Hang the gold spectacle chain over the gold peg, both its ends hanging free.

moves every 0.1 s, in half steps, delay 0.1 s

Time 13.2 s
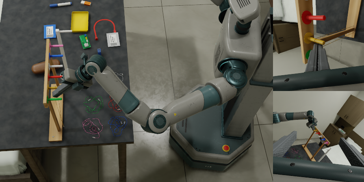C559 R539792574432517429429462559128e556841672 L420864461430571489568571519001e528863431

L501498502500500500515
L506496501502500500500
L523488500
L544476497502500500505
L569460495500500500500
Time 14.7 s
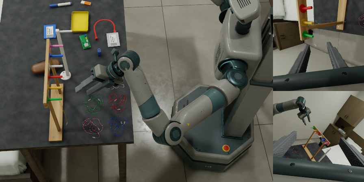C559 R539792574432517429429462559128e556841672 L452847455429570490568571519050e541857415

hold
hold
hold
hold
hold
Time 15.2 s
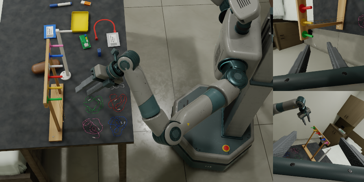C559 R539792574432517429429462559128e556841672 L452847454430570490568571519050e541857415

hold
hold
hold
hold
hold
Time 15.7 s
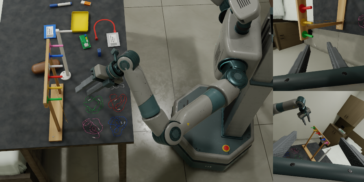C559 R539792574432517429429462559128e556841672 L452847454430570490568571519050e541857415

hold
hold
hold
hold
hold
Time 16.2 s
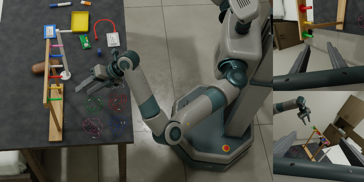C559 R539792574432517429429462559128e556841672 L452847455430570490568571519050e541857415

hold
hold
hold
hold
hold
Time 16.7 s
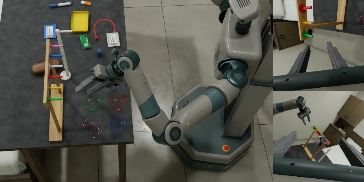C559 R539792574432517429429462559128e556841672 L452847455430570490568571519050e541857415

done
